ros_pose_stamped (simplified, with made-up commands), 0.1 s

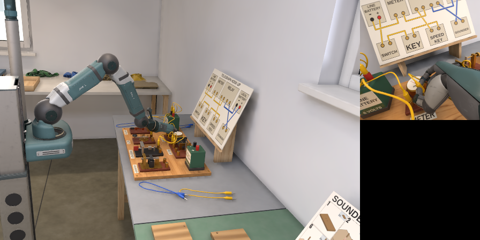R 708 160 73, 50 67 -55, 79 -61 -2, 0, tips 16 36 106, 19 56 108, 7 45 63. Base. Camera 38 -1443 755, 39 86 -33, 92 -39 7
pose: {position: {x: 0.7080, y: 0.1604, z: 0.0730}, orientation: {x: -0.792, y: -0.385, z: -0.422, w: 0.216}}
gripper: {position: 0.0000}
thumb: {thumb_x: 0.0163, thumb_y: 0.0359, thumb_z: 0.1056}
index: {index_x: 0.0190, index_y: 0.0562, index_z: 0.1082}
middle: {middle_x: 0.0066, middle_y: 0.0447, middle_z: 0.0626}
base: {forward: 0.0000, left: 0.0000, turn_left: 0.000}

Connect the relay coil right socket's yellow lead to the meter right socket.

pose: {position: {x: 0.7075, y: 0.1602, z: 0.0705}, orientation: {x: -0.793, y: -0.385, z: -0.421, w: 0.216}}
gripper: {position: 0.0003}
thumb: {thumb_x: 0.0199, thumb_y: 0.0549, thumb_z: 0.0946}
index: {index_x: 0.0224, index_y: 0.0376, index_z: 0.0952}
middle: {middle_x: 0.0066, middle_y: 0.0445, middle_z: 0.0627}
